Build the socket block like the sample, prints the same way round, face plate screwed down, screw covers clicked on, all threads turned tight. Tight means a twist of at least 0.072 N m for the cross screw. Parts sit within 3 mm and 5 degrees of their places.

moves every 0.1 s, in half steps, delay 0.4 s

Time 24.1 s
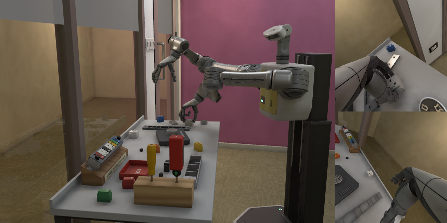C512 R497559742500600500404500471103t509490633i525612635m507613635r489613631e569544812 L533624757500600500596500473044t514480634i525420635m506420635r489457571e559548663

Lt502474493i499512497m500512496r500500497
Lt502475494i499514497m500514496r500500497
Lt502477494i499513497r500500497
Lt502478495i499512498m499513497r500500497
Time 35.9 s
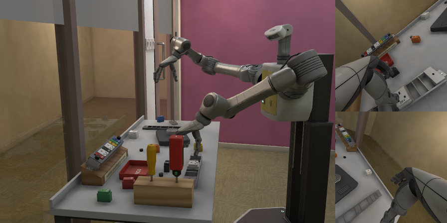C512 R500559745500600500403500477103t509490633i525612635m507613635r489613631e574544811 L516612570500600500597500478054t513484634i526415635m507414635r489457571e618527531

B512535459
B506520476
hold
hold
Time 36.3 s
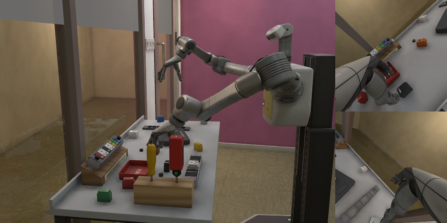C512 R506559748500600500400500494103t509490633i525612635m507613635r489613631e591544802 L492613572500600500592500461054t513484634i526415635m507414635r489457571e587527519

hold
hold
hold
hold
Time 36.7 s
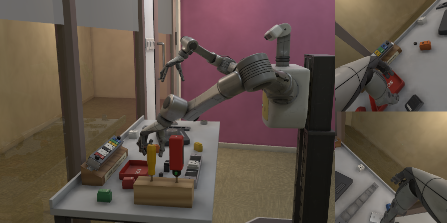C512 R509559750500600500400500500103t509490633i525612635m507613635r489613631e599544797 L484613576500600500590500456054t513484634i526415635m507414635r489457571e572526515

hold
L504496502
hold
hold
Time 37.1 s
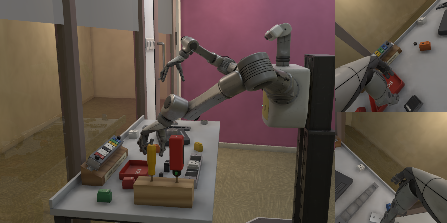C512 R509559750500600500400500500103t509490633i525612635m507613635r489613631e598544797 L484613576500600500590500456054t513484634i526415635m507414635r489456571e572526515

L489498475500492500500
L475498448500484500500
L462498426500478500500
L455498412500474500500
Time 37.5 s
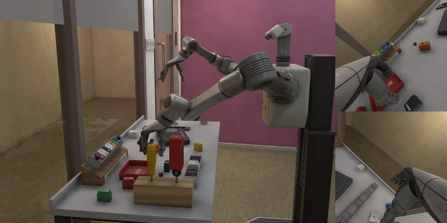C512 R509559750500600500400500500103t509490633i525612635m507613635r489613631e598544797 L485613576500600500590500456054t513484634i526415635m507414635r489457571e572526515

L452498404500472502500
L450498405498472502500
L452498406498472500500e479500512
L454498410498474500500
